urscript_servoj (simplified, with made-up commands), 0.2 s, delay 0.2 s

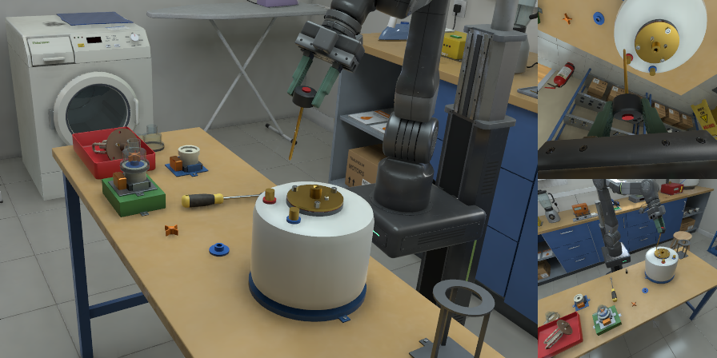R joints -41 8 81 -15 61 7, 500 230 387, 52 15 -84, -56 80 -21, 40. Torso joints 374. Camera 1012 1150 698, -40 -82 -42, -91 42 5
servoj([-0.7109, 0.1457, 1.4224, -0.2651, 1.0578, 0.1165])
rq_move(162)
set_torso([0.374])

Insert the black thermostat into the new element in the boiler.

servoj([-0.7427, 0.1259, 1.4895, -0.1433, 0.9121, 0.2302])
rq_move(184)
